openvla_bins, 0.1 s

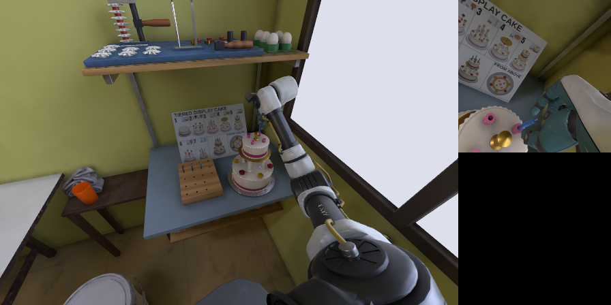R 136 -123 736, -2 73 69, -12 -68 72, 11, tips 15 28 124, 15 65 126, 6 43 74, -9 40 66, -21 39 60. Base. Head -32 40. Camera 699, 0 -76 -65

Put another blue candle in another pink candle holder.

128 127 127 128 128 128 28 128 128 128 128 128 128 128 128 128 128 128 128 128 128 128 128 128 128 128 128
